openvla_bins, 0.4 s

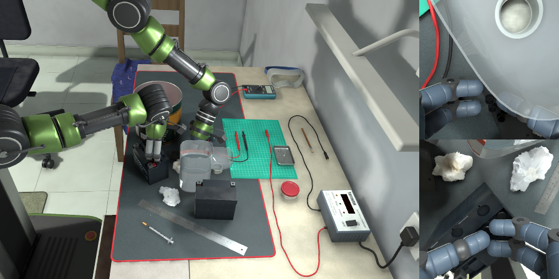R -165 49 1080, -13 80 58, -2 58 -81, 0, tips 0 -8 129, 12 9 132, -12 5 129. L -33 56 1208, -7 73 67, -54 54 -64, 14, tips 0 16 130, 12 -15 131, -12 -15 130. Base. Camera 862, 7 -74 -67

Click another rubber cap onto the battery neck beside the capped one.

128 128 128 128 128 128 0 128 128 128 128 127 127 128 128 128 128 128 128 128 128 128 28 128 128 128 128 128 128 128 128 128 128 128 128
